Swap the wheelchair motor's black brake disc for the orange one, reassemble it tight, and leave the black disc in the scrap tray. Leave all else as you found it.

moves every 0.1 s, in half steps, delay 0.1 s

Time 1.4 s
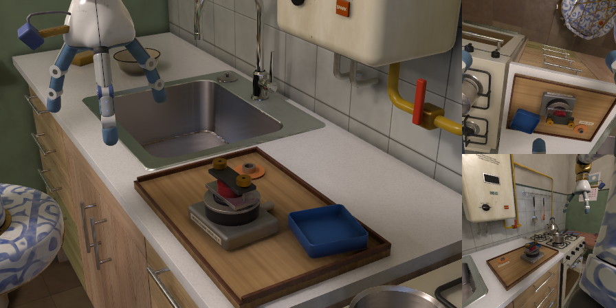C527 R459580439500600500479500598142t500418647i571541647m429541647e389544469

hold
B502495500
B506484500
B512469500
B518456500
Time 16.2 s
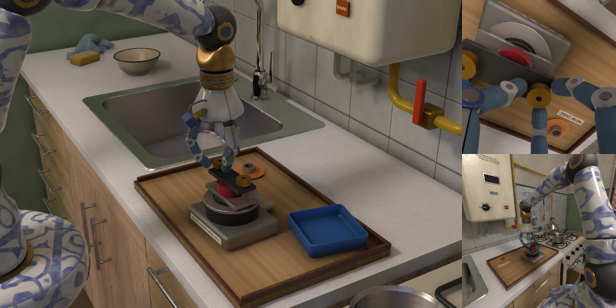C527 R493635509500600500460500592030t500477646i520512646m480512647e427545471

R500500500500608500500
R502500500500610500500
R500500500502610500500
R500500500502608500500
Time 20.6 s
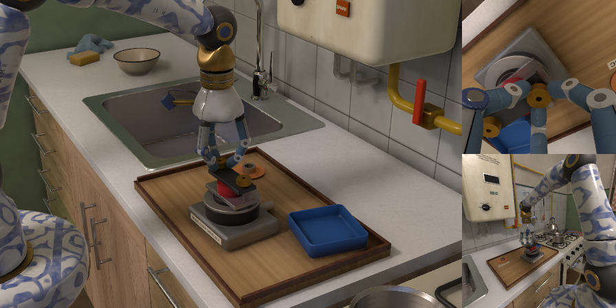C527 R493635509500600500558500581020t500482646i516509645m484509646e425544474

R500498500500386500500
R500498500500386500500
R500498500500386500500
R500498500500384500500
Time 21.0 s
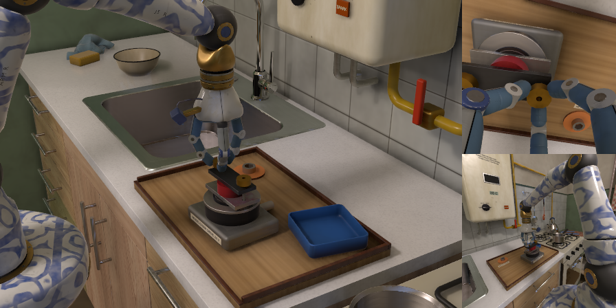C527 R493635509500600500470500595020t500482646i516509645m484509646e426545471

R498498500500384500500e509504478
R498498500500386500500
R500498500500384500500i487491493m515493492
R498498500500390498500
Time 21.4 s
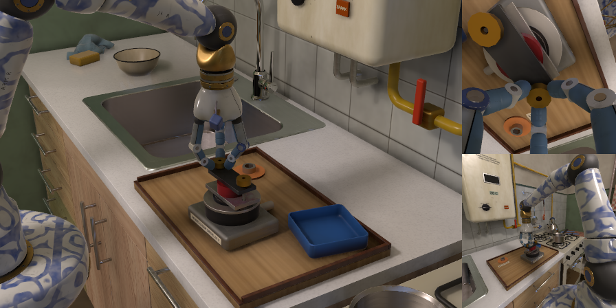C527 R493635509500600500409500542020t500482646i516509645m484509646e428546467

R498498500500416498500
R500498500500442500500
R500498500500472500500
R500498500500490500500
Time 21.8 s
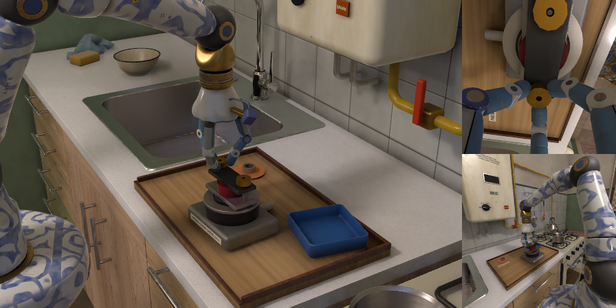C527 R493635509500600500402500480021t500482646i516509646m485509646e430547464

hold
hold
R498498500500502500500t500509496i489494495m511494495
R498500500500506500500t500503499i496498499m504498499
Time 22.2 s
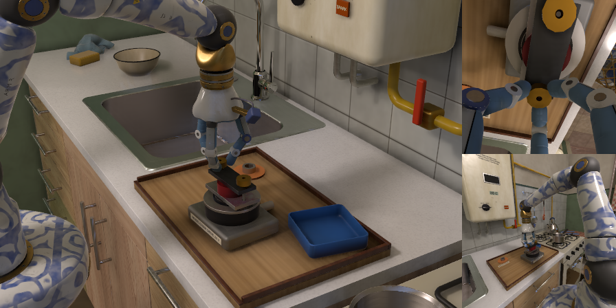C527 R493635509500600500403500476021t500482646i516509646m485509646e430547463

R500500500500524500500t500499500i501500500m499500500
R500498500500548500500t500499500i501501500m499501500
R500500500500576500500t500499500i501501500m498501500
R500500498500598500500t500498500i501501500
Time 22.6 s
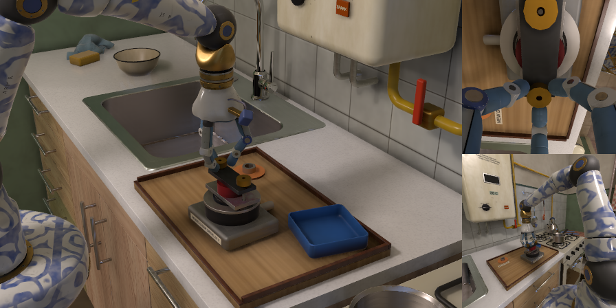C527 R493635509501600500400501500025t500480646i518510646m483511646e429546465

R500500498500610500500i501501499
R500498500500610500500t500499499
R500500500500612500500
R500500500500612500500m499500500
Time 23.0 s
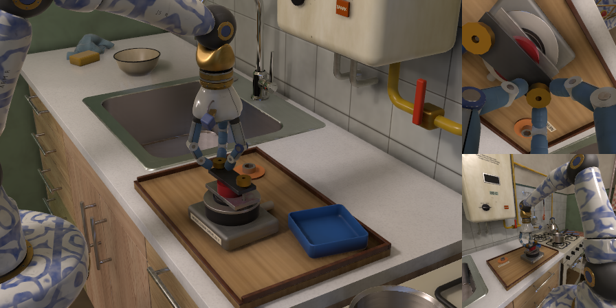C527 R493635509500600500429501570027t500478646i519511646m482511646e427545469

R500498500500610500500t500499501i501501501
R500498500500612500500m498501500
R500500500502612500500t500499501
R500500500500612500500t500499500
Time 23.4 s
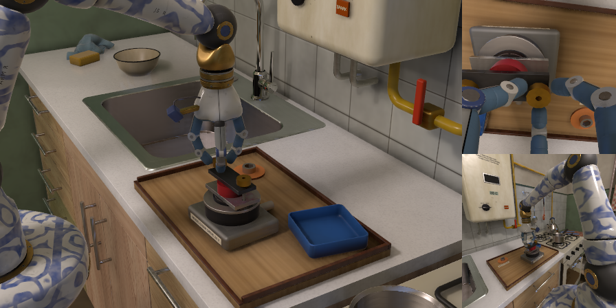C527 R493635509500600499501501600030t500477647i520512646m481511646e426544472

R500500500500612500500
R500500500500610500500
R500500498502612500500
R500498498500610500500
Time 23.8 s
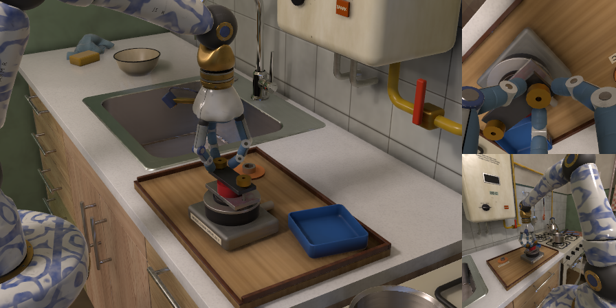C527 R493635509500600500573500568031t500476646i520512646m480512646e425544475

R500500500500610500500
R500500502500610500500
R500500500500610500500
R500498500500612500500e498500502
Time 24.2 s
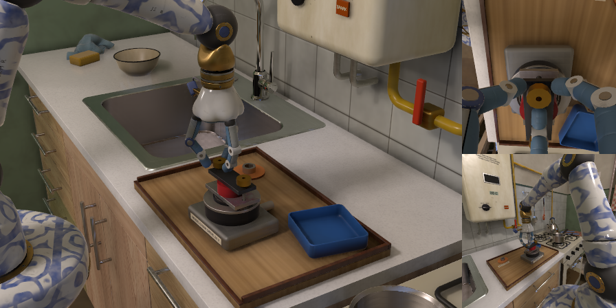C527 R493635509500600500600500495031t500476646i520512646m480512646e424544478

R500498500500612500500
R500500498500610500500
R500500500500612498500
R500500500500612498500
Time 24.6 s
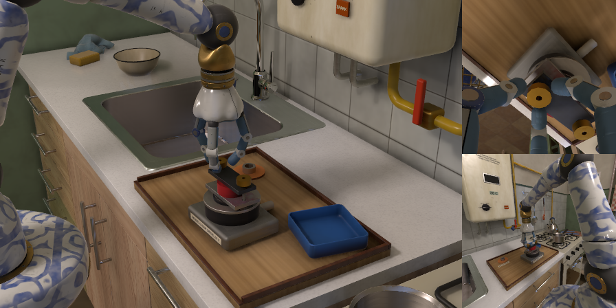C527 R493635509499600500566500425031t500476646i520512646m480512646e423544479

R500498500502610500500
R500500500502610500500
R500500500500612500500
R500500500500612500500
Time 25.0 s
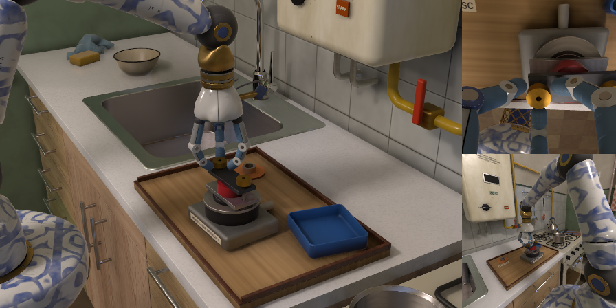C527 R493635509500600501491501400031t500476646i520512646m480512646e422543481

R500498500500610500500
R500498500500606500500t500503500i498499500m502499500
R500500500500584500500t500505500i496498500m504498500
R500500500500556500500i496498500
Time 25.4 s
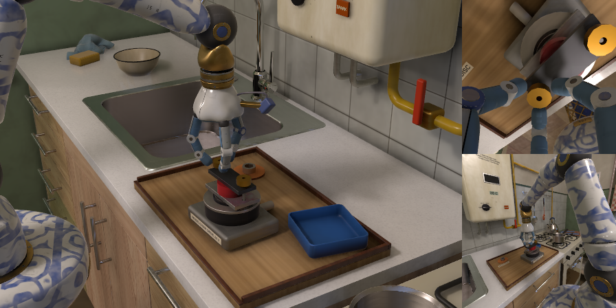C527 R493635509500600501424500435029t500478646i520511646m481511646e421543483

Rt500505500i496498500m504497500
R500500500500496500500t500504500i498499500m500499500
R500500500500450500500t500504498i494496497m506496497
R500500498498410500500t500509495i488493493m512493493
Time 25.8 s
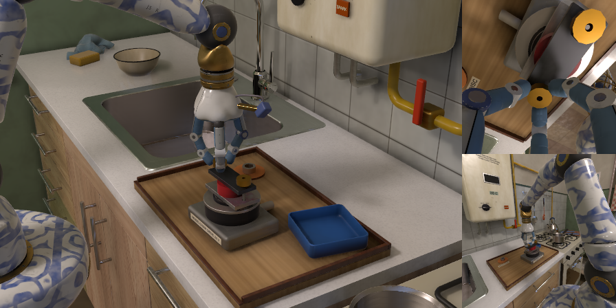C527 R493635509500600501418500443023t500482647i517510647m483510647e421543484

R498500500498390500500t500512493i484490490m517490490
R500498500500384500500i485491491m516491491
R500498500500386500500
R500498498500384500500i486491492
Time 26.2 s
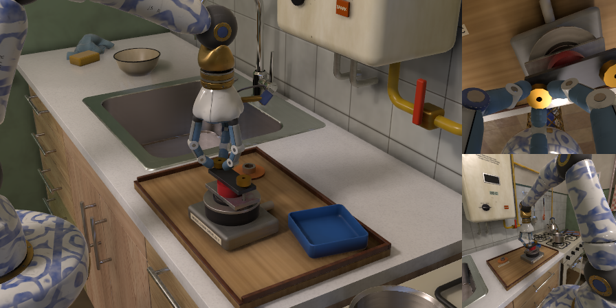C527 R493635509500600500472500404020t500482646i516509646m484509646e422543482

R500498498500384500500m516492492
R500498500500384500500
R500498500500386500500
R500498500500386500500
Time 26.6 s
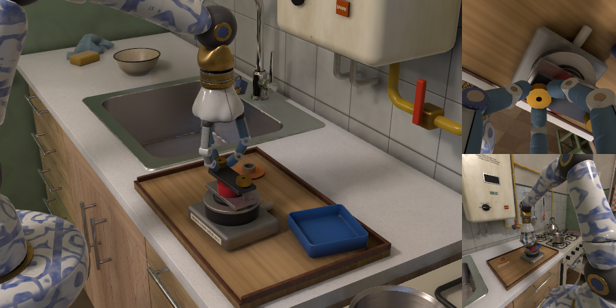C527 R493635509500600500561500421020t500482646i516509646m484509646e422543480

R500498498500386500500
R500498498500386500500e507502484
R500498500500384500500
R500498500500384500500
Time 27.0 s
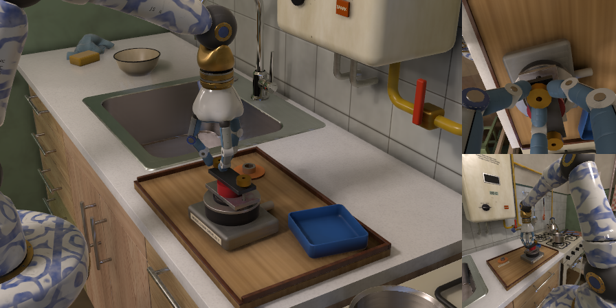C527 R493635509500600500600500491020t500482646i516509646m484509646e423544478

R500498500498386500500
R500498500498386500500
R500498500500384500500
R500498500500386500500
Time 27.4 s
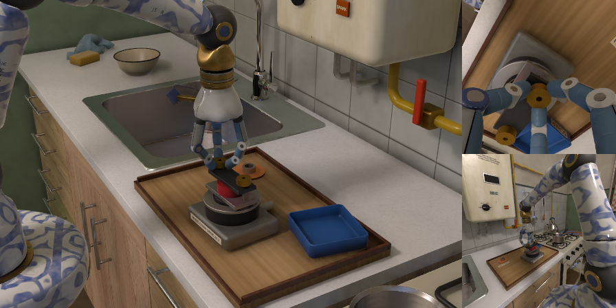C527 R493635509500600500574500568020t500482646i516509646m484509646e424544475

R500498500500386500500
R500498500500386500500
R500498500498384500500
R500498500498386500500
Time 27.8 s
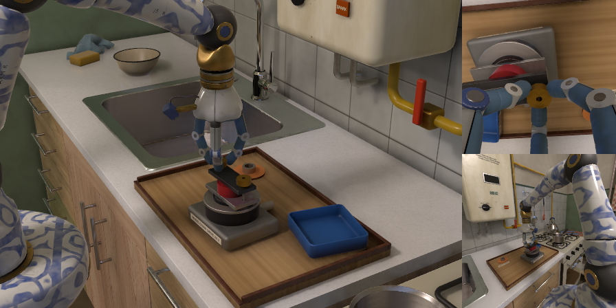C527 R493635509500600500500500600020t500482646i516509646m484509646e425544473

R500498500500384500500e509504480
R500498500500384500500
R500498500500386500500
R498498500500386500500
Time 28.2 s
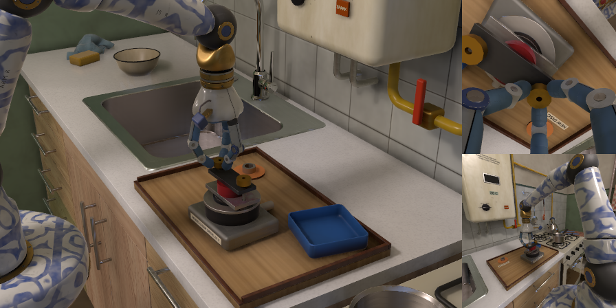C527 R493635509500600500426500567020t500482646i516509646m484509646e427545469

R498498500500386500500
R500496500500390500500
R500496500500414500500
R500494500500444500500
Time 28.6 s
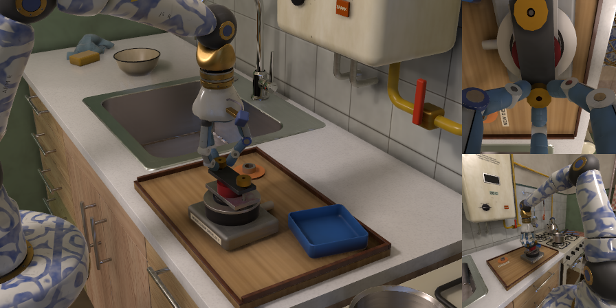C527 R493635509500600500400500495020t500482646i516509646m484509646e429546465

R498494500500472500500
R498496500500490500500
hold
hold
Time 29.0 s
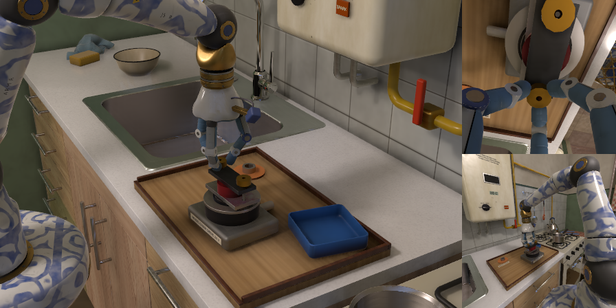C527 R493634509500600500403500476020t500482646i516509646m484509646e430547464

Rt500506498i492496497m508496497
R500496500500506500500t500499500i499500500m500500501
R500496500500524500500i501500500m499500500
R500496500500548500500t500499499i501501499m499501499
R500498500500576500500t500498499i501501499m499501499
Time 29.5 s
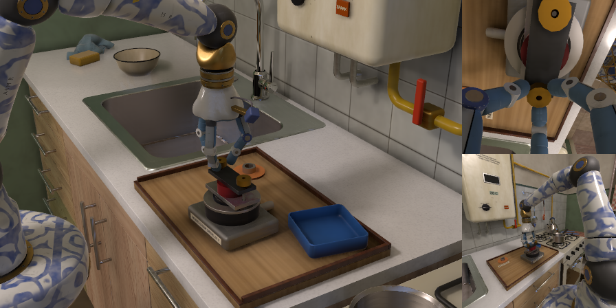C527 R493634509500600500401500483024t500480646i518509647m483510647e430546464

R500500500500598500500t500498500i501501500m498501500
R500500500500608500500i501501500m498500500
R500500500500612500500
R498500498500612500500t500499500i501501500m499501500
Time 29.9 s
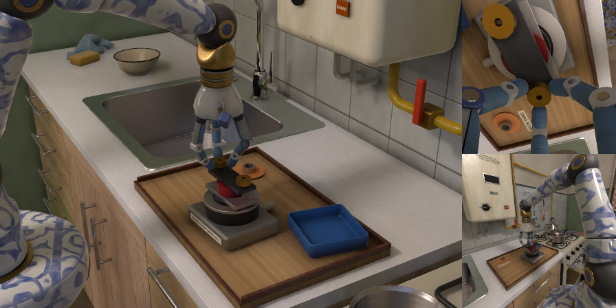C527 R493634509500600500411500546027t500478646i519510646m481511646e428545468

R500500498500612500500m499501500
R500500500500610500500i501501500
R500500500500610500500t500499500m499500500
R500500500500612500500t500499501i501501501
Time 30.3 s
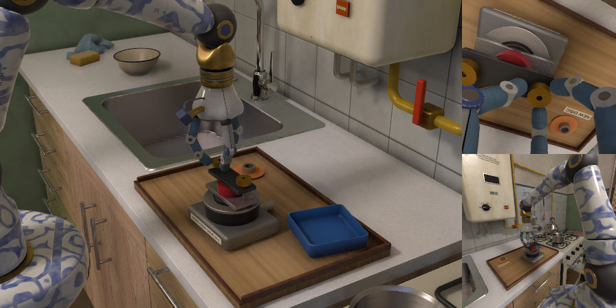C527 R493634509500600500471500596030t500477646i520511646m480512646e426544472

R500500500500610500500
R500500500500610500500
R500498500500610500500
R500498500500612500500
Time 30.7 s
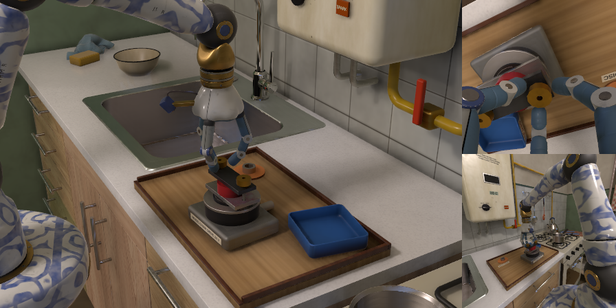C527 R493634509500600500549500587032t500476647i521512647m480512646e425544475

R502500500500612500500
R500500500502612500500
R500500500502612500500
R500500500500612500500e498498502
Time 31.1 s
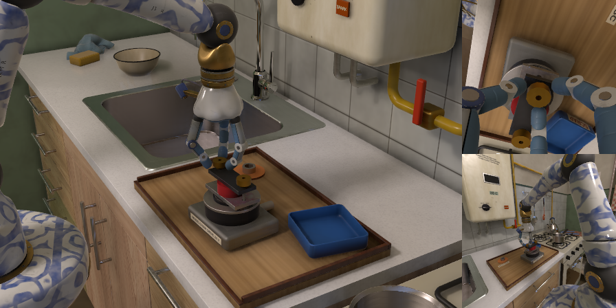C527 R493634509500600500594501535032t500476647i521512647m480512646e424544477

R500500500500610500500
R500500498500610500500
R498500500500612500500
R500500500500612500500
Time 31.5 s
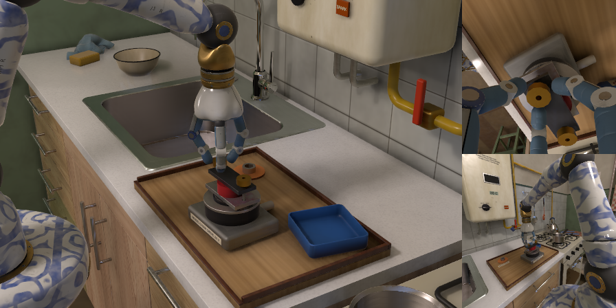C527 R493634509500600500585501448032t500476647i521512647m480512646e423543478

R500500500500610500500
R500500500500612500500
R500500500500610498500
R500500500500612498500
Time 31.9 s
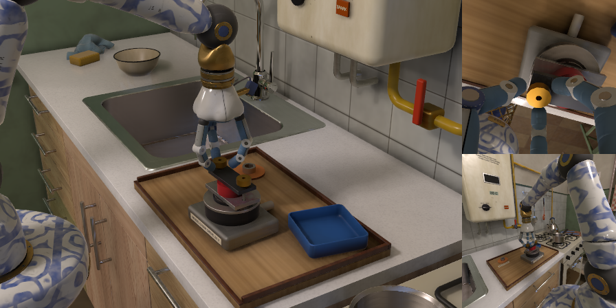C527 R493634509499600500522500402032t500476647i521512647m480512646e423543481

R500498500500610500500
R500500500500612500500
R500500500500608500500t500503500i497498500m502499501
R500500500500584500500t500506500i495497500m504498501
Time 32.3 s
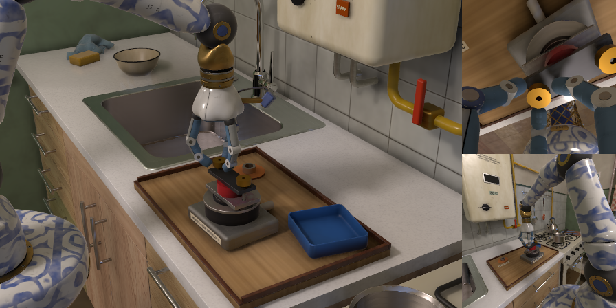C527 R493634509500600500445500417032t500476647i521512647m480512646e422543483

R500498498500556500500i495497500m504498500
R500500500t500506500i495497500m506497500
R500500500500496500500t500503498i495498497m505497497
R500500500500450500500t500508496i489494494m511493494
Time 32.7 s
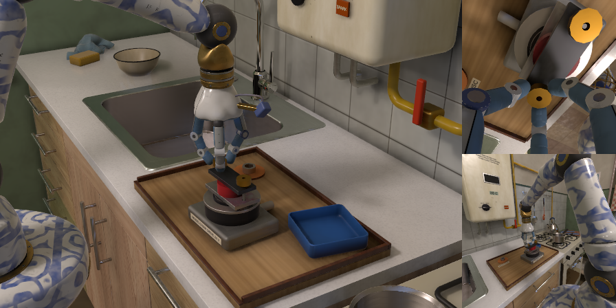C527 R493634509500600500415500448024t500481647i517510647m482510647e421543484

R500500498500410500500t500512493i483491490m516490490
R500498498500390500500t500512494i484490491m517491491
R500498500500384500500
R500498500500384500500i486490492m517493491
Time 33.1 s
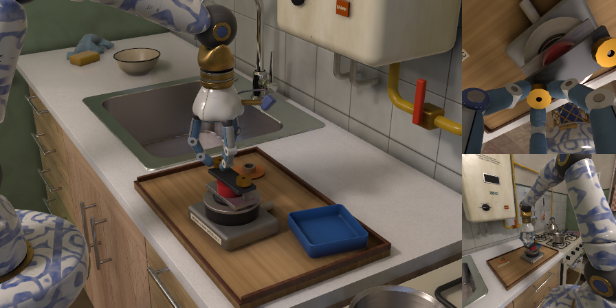C527 R493635509500600500444500417021t500482646i515510646m483508646e422543483

R498498500500386500500
R500498500500384500500
R500498498500384500500
R500498498500386500500
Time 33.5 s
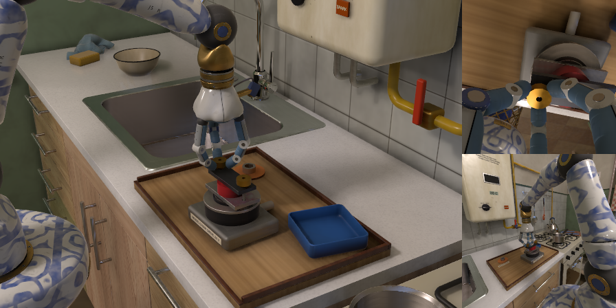C527 R493635509500600500534500406020t500482646i516509646m484509646e422543481

R500498498500384500500e505502484
R500498500500386500500
R500498500500384500500
R500498500500386500500
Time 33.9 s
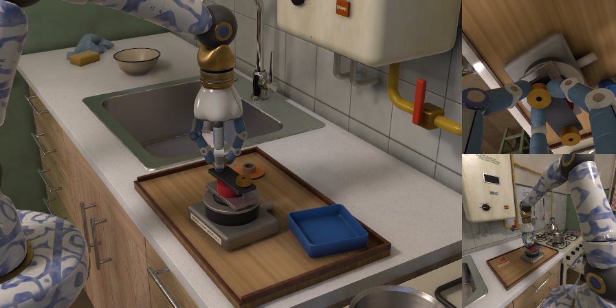C527 R493635509500600500592500461020t500482646i516509646m484509646e423544478

R500498500500386500500
R500498498498384500500
R500498498498384500500
R500498500500384500500
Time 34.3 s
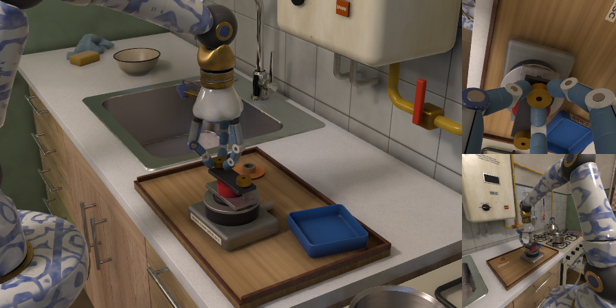C527 R493635509500600500591500541020t500482646i516509646m484509646e424544476

R500498500500386500500
R500498500500386500500
R500498500500384500500
R500498500500386500500
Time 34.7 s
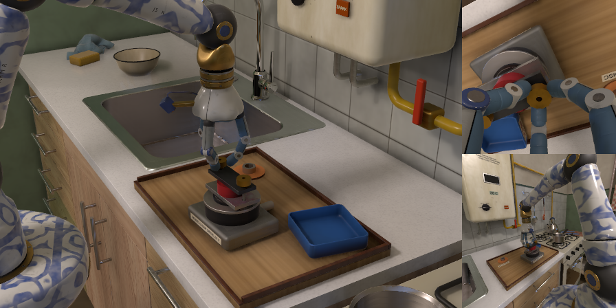C527 R493635509500600500531500595020t500482646i516509646m484509646e425544474

R500498500500386500500e509502480
R500498500500384500500
R500498500500386500500
R498498500500386498500
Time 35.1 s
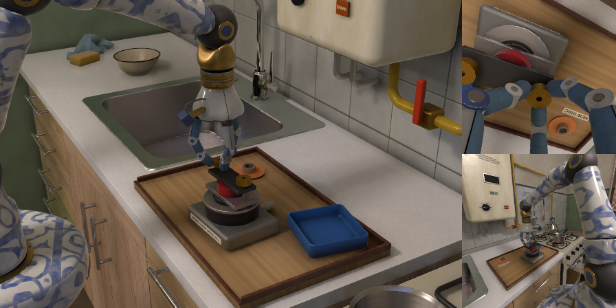C527 R493634509500600500451500587020t500482646i516509646m484509646e427545470

R498498500500386498500
R500498498500384500500
R500496500500390500500
R498496500500416500500
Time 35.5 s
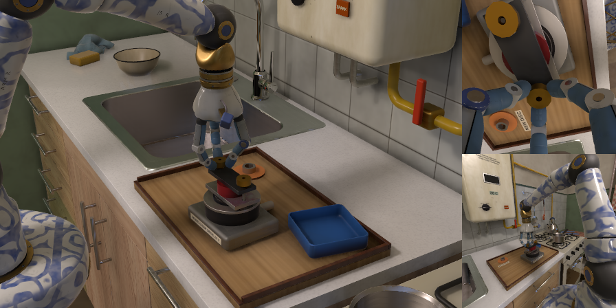C527 R493634509500600500402500522020t500482646i516509646m484509646e428545467

R498496500500442500500
R500498500500470500500
Rt500512494i485490491m515492492
hold
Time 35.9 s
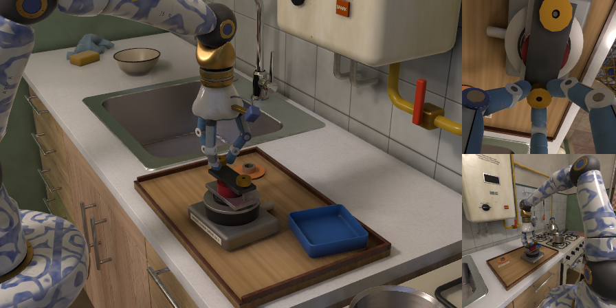C527 R493634509500600500403500477020t500482646i516509646m484509646e429546464

hold
R500484500
R500472502500502500500
R497478516500514500500
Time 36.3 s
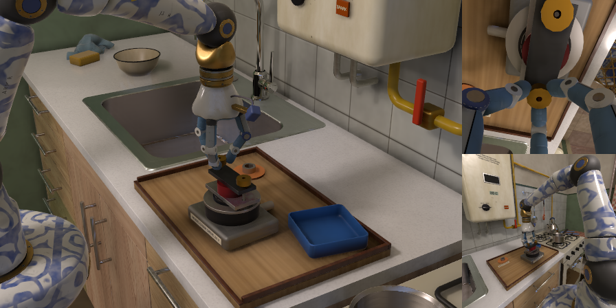C527 R493633509500600500403500476020t500482646i516508646m484509646e429546464

R497492530500532500500
R498506538500558500500
R496514540500584500500
R496518540500598500500
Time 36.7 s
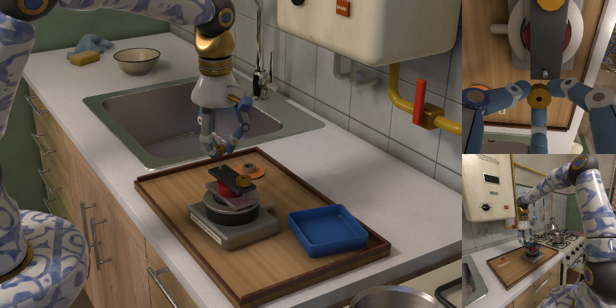C527 R492631514500600500400500499020t500482646i516508646m484509646e429546467

R496520540500602500500
R496522538500604500500
R496524536500606500500
R498524534500606500500
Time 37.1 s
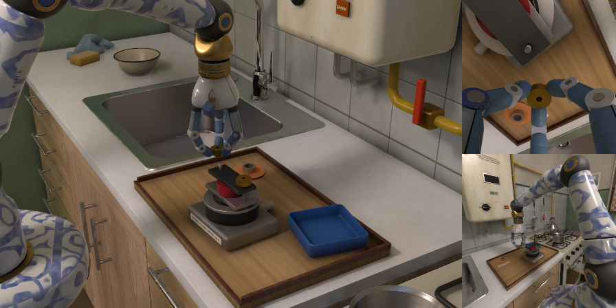C527 R491635522500600499425500566020t500482646i516508646m484509646e431547474

R496526534502606500500
R495528532502604500500
R497532530500606500500
R497534528500606500500
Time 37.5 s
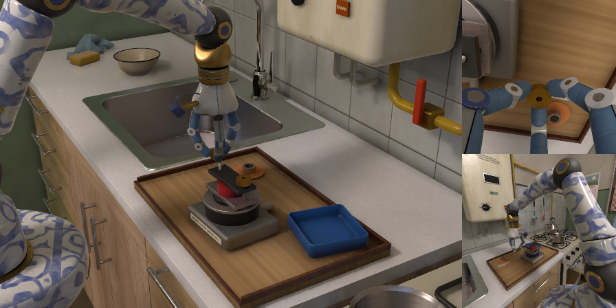C527 R491641529500600500491500600020t500482646i516508646m484509646e433548481

R497534526500606498500
R497536520500606500500
R499538518500604500500
R501540516500596500500e509512522
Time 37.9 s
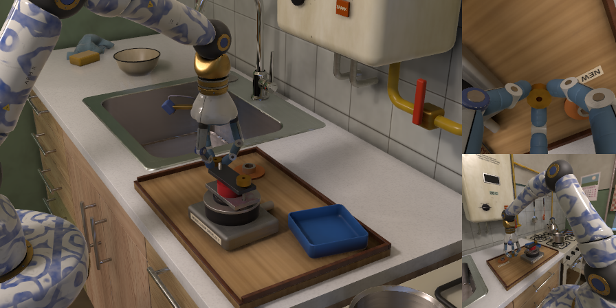C527 R490648535499600499562501578020t500482646i516508646m484509646e435550488

R498540510500582498500i484491491m514491493
R498538504500554498500
R498532502502528500500
R500524500
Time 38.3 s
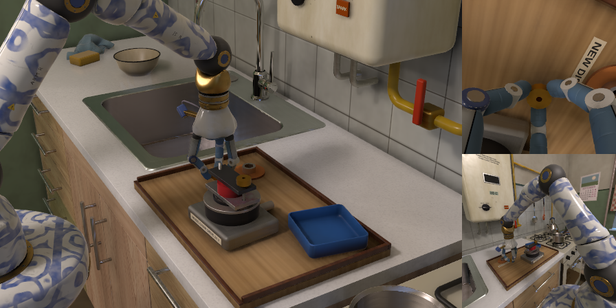C527 R490657537500600499595501532020t500482646i516509646m483509646e436553492

R500520500t500509496i489492494m512494494
Rt500503499i496497498m504498498
Rt500499500i501500500m499500500
R500498500t500499500i501501500m499501500
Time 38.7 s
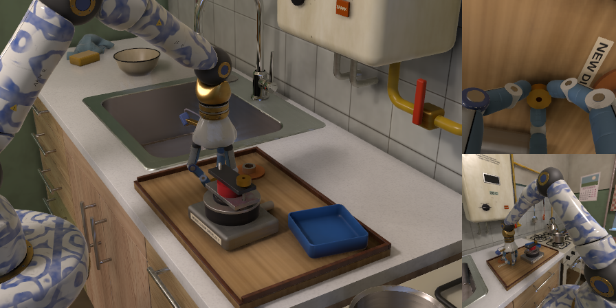C527 R490661537499600500596501527021t500482646i516509646m483509647e438554493

Rt500498500i501501500m499501500
Rt500498500i502501500m498501500
Rt500497500i503501500m497502500
Ri503502500
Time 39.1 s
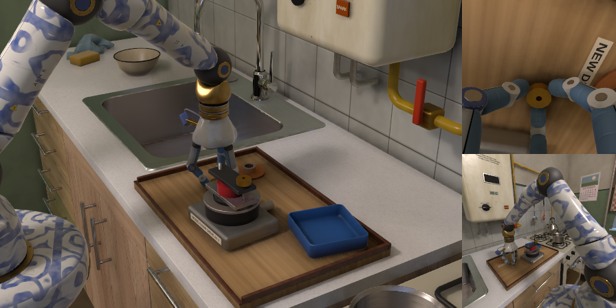C527 R490661537499600500596501527026t500479646i518510647m481510647e438554493

Rt500498500
hold
Rt500499500i501500500m500501500
Rt500499500i501500500
R500498500
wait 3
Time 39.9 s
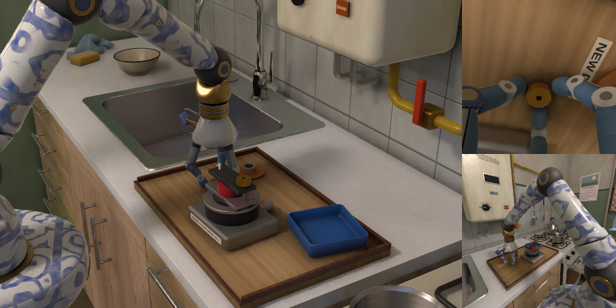C527 R490661537499600500596501527033t500475646i521512647m479512647e438554493

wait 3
R500500498
hold
R500500500
hold
R500498500
R500482500
R500464498500504500500
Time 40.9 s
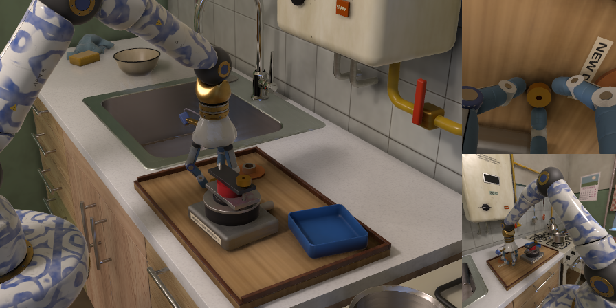C527 R490660537499600500596501527033t500475646i521512647m479512647e438554493

R500446496500516500500
R504436492500532500500
R505432484500560500500
R507434474500586500500
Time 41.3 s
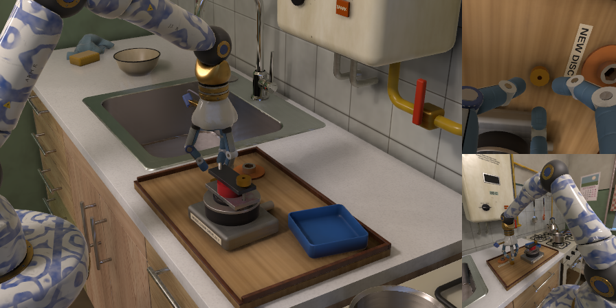C527 R490649536500600500599500511033t500475646i521512647m479512647e434551491

R510440464500600500500
R514444455500604500500
R516452447500604502500
R518460443500604502500
